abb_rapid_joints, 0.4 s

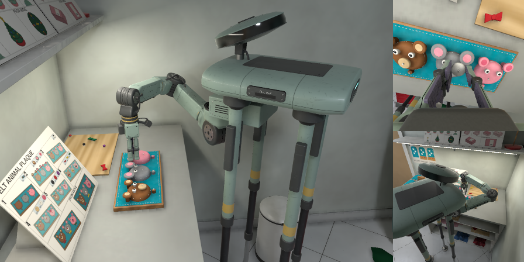R joints 28 105 -70 126 -67 96 -130, 506 224 111, 1 0 -100, 79 -61 1, 30. Torso joints 602. Base. Camera -307 1060 752, 47 -77 -43, -85 -52 1
MoveAbsJ [27.7,104.7,-70.4,126.1,-67.2,96.4,-130.1], vmax, fine, tool0;
g_MoveTo 29.9;
Set_torso [601.6];
Set_base [0.0,0.0,0.0];

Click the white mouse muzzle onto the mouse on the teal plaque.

MoveAbsJ [28.3,103.3,-69.9,133.3,-66.4,94.8,-128.0], vmax, fine, tool0;
g_MoveTo 21.1;
Set_base [0.0,0.1,0.0];
